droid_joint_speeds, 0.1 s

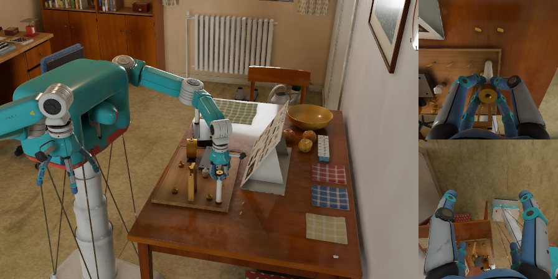R joints 87 101 -59 99 112 -111 -115, 360 -483 1209, -1 0 -100, -76 65 1, 126, tips 0 -73 123, 72 0 123, 0 72 123, -72 0 123. L joints 76 25 -71 60 -100 84 16, 559 120 893, 0 1 -100, 84 -54 0, 15, tips 0 14 122, 14 0 122, 0 -15 122, -14 0 122. Torso joints 477. Base. Camera 1064 -1227 1847, -33 81 -48, 92 39 2

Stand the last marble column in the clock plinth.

[0.00, 0.01, 0.00, 0.01, 0.00, 0.00, 0.00, 0.00, 0.000, 0.000, 0.000, 0.000, 0.000, 0.000, 0.000, 0.000, 0.000, 0.000, 0.000, 0.000, 0.18, 0.13, 0.08, 0.20, 0.12, 0.22, 0.10, 1.00, 0.000, 0.000, 0.000, 0.000, 0.000, 0.000, 0.000, 0.000, 0.000, 0.000, 0.000, 0.000, 0.000, 0.000, 0.000, 0.00]
